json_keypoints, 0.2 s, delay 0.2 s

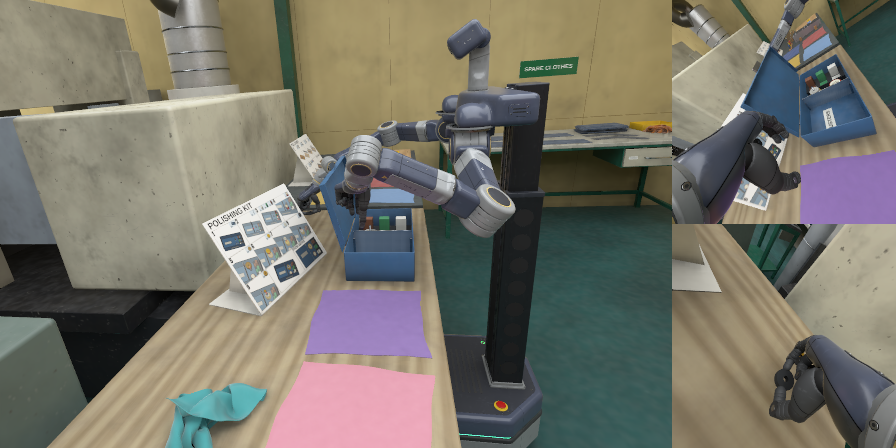R 682 -193 58, 1 1 -100, 94 33 1, 17, tips 17 22 106, 18 63 108, 6 45 64, -10 42 58, -22 41 52. L 381 412 267, 6 -17 -98, -34 92 -18, 55, tips 15 -12 124, 24 -82 125, 6 -82 125, -10 -40 66, -21 -40 60. Base. Camera 256 1344 603, 18 -92 -35, -98 -17 -8
{"right": {"points": [681.3, -193.2, 178.3, 664.9, -198.6, 58.2, 699.4, -186.4, 58.5], "thumb": [17.0, 22.0, 106.2], "index": [18.2, 62.6, 108.2], "middle": [6.3, 44.6, 64.2], "ring": [-9.8, 41.6, 57.8], "little": [-21.8, 41.3, 52.1]}, "left": {"points": [373.7, 432.3, 384.8, 368.3, 446.9, 260.1, 394.0, 378.0, 273.3], "thumb": [14.8, -11.9, 124.4], "index": [23.7, -81.7, 124.9], "middle": [6.0, -81.6, 124.9], "ring": [-10.3, -40.2, 66.3], "little": [-21.2, -39.6, 59.9]}, "base": [0.0, 0.0, 0.000]}

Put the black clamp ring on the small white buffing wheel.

{"right": {"points": [628.0, -225.2, 200.7, 613.8, -232.7, 80.7, 642.8, -217.7, 80.7], "thumb": [16.2, 23.3, 105.2], "index": [19.1, 57.3, 105.8], "middle": [6.4, 44.6, 64.2], "ring": [-9.9, 41.4, 58.1], "little": [-21.2, 40.4, 52.7]}, "left": {"points": [373.4, 431.9, 385.1, 368.0, 446.6, 260.3, 393.8, 377.5, 273.6], "thumb": [14.8, -11.3, 124.5], "index": [23.7, -81.9, 125.0], "middle": [6.0, -81.1, 125.2], "ring": [-10.4, -40.3, 66.4], "little": [-20.8, -39.5, 59.9]}, "base": [0.2, 0.0, 0.000]}
